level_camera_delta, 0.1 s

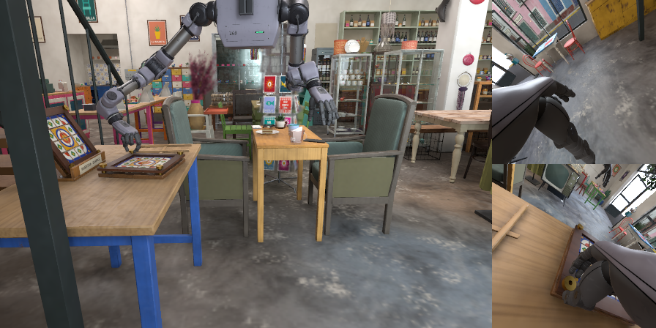R -537 324 1432, 0 100 -1, 95 0 -30, 33, tips 15 22 124, 23 71 125, 5 71 125, -11 40 66, -27 37 59. L 293 179 1291, 0 100 0, -36 0 93, 96, tips 15 12 123, 26 -105 124, 5 -106 125, -16 -106 122, -40 -102 103. Base. Camera 1162, 0 27 96, 100 1 0

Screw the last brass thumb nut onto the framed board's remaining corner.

R500502502501490500501t500499500i500501501m500501500r500500500l500500501 L500500501500500500500i500500500m500500500 B500500500
